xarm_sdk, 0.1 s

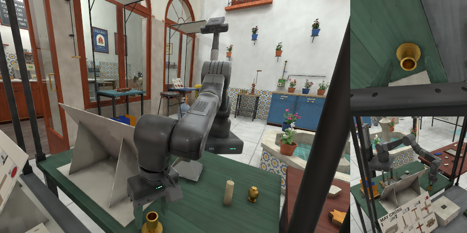R 675 -392 848, -6 -4 -100, 50 -87 0, 60. Camera 997 -379 1192, -96 10 -26, 9 99 4
arm.set_servo_cartesian([674.7, -391.7, 847.8, -179.9, 4.2, 30.0])
arm.set_gripper_position(462)

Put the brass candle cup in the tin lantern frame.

arm.set_servo_cartesian([674.3, -391.6, 840.0, -180.0, 4.0, 30.0])
arm.set_gripper_position(153)
